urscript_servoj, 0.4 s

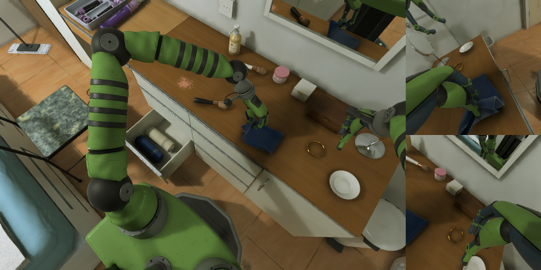R joints -19 22 -11 97 -23 39 11, 645 -188 927, -17 -3 -99, 97 16 -17, 44, tips 15 11 146, 23 70 144, 6 70 143. L joints 32 46 53 106 -34 38 -46, 588 94 779, 0 1 -100, -19 98 1, 6, tips 14 -32 146, 23 -53 144, 6 -53 144. Torso joints 303. Camera 168 -55 1536, 30 31 -90, 67 -75 -4
servoj([-0.3378, 0.3803, -0.1879, 1.6953, -0.3985, 0.6754, 0.1943]) # right
rq_move(159) # right
set_thumb([0.015, 0.011, 0.146]) # right
set_index([0.023, 0.070, 0.144]) # right
set_middle([0.006, 0.070, 0.143]) # right
servoj([0.5527, 0.8028, 0.9168, 1.8427, -0.5967, 0.6564, -0.8046]) # left
rq_move(242) # left
set_thumb([0.014, -0.032, 0.146]) # left
set_index([0.023, -0.053, 0.144]) # left
set_middle([0.006, -0.053, 0.144]) # left
set_torso([0.303])

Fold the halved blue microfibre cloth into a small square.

set_thumb([0.015, 0.010, 0.146]) # right
set_middle([0.006, 0.071, 0.143]) # right
servoj([0.4579, 0.7994, 0.8850, 1.8014, -0.6020, 0.6824, -0.7431]) # left
rq_move(255) # left
set_thumb([0.016, -0.049, 0.144]) # left
set_index([0.021, -0.041, 0.139]) # left
set_middle([0.005, -0.045, 0.141]) # left
